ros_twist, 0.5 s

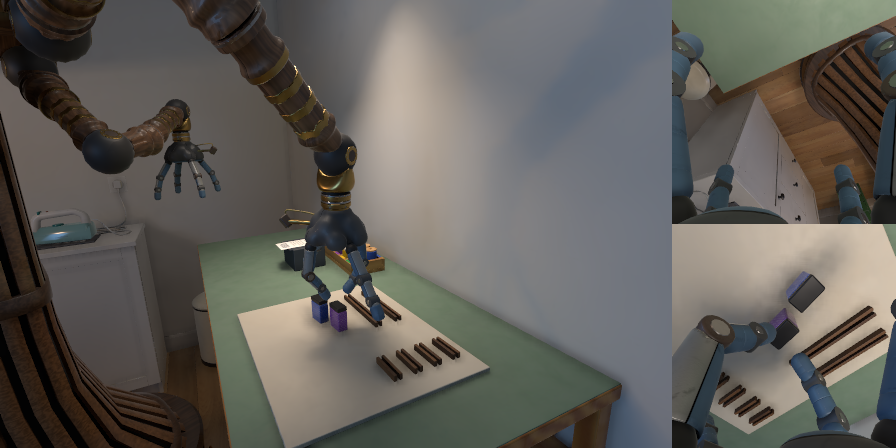R 417 -656 101, 2 8 -100, 97 -25 0, 31, tips 0 -25 179, 142 0 161, 0 26 179, -146 0 158. L 447 139 252, 0 0 -100, 0 -100 0, 195, tips 0 110 179, 110 0 179, 0 -110 179, -110 0 179. Base. Camera -55 -1157 409, 67 70 -24, 71 -70 -5

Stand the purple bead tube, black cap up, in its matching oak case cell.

right_twist: {linear: {x: 0.000, y: 0.000, z: -0.035}, angular: {x: 0.00, y: 0.00, z: 0.00}}
right_gripper: {position: 0.032}
right_thumb: {thumb_x: 0.000, thumb_y: 0.000, thumb_z: 0.000}
right_index: {index_x: 0.002, index_y: 0.000, index_z: 0.001}
right_middle: {middle_x: 0.000, middle_y: 0.000, middle_z: 0.000}
right_ring: {ring_x: 0.000, ring_y: 0.000, ring_z: 0.000}
left_twist: {linear: {x: 0.000, y: 0.000, z: 0.000}, angular: {x: 0.00, y: 0.00, z: 0.00}}
left_gripper: {position: 0.195}
left_thumb: {thumb_x: 0.000, thumb_y: 0.000, thumb_z: 0.000}
left_index: {index_x: 0.000, index_y: 0.000, index_z: 0.000}
left_middle: {middle_x: 0.000, middle_y: 0.000, middle_z: 0.000}
left_ring: {ring_x: 0.000, ring_y: 0.000, ring_z: 0.000}
cmd_vel: {linear: {x: 0.000, y: 0.000}, angular: {z: 0.000}}
